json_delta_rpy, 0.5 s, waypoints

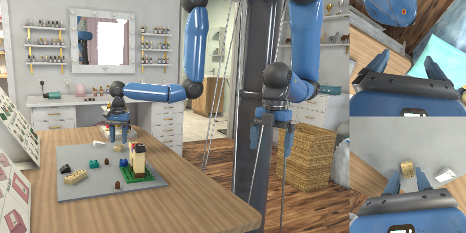R 303 -434 55, -1 0 -100, 51 -86 -1, 43. L 250 219 155, 0 0 -100, 0 100 0, 94. Base. Camera 1091 535 424, -75 -62 -20, -64 77 3

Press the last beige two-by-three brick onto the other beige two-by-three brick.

{"right": {"position": {"x": 2.3, "y": 1.2, "z": -24.6}, "rotation": {"roll": 0.0, "pitch": 0.0, "yaw": -0.1}}, "left": {"position": {"x": -0.1, "y": 0.1, "z": 0.0}}, "base": {"forward": 0.1, "left": 0.1, "turn_left": 0.0}}
